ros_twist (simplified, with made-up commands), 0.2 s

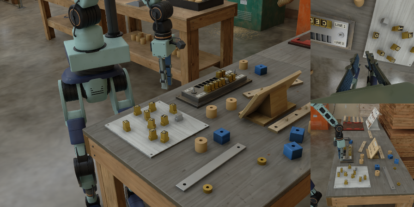R 381 238 93, 0 1 -100, 75 -67 0, 27. Base. Camera 1637 -174 704, -85 24 -47, 31 95 -7

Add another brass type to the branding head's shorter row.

twist: {linear: {x: 0.076, y: -0.262, z: -0.001}, angular: {x: 0.00, y: 0.02, z: -1.24}}
gripper: {position: 0.027}
cmd_vel: {linear: {x: 0.000, y: 0.000}, angular: {z: 0.00}}
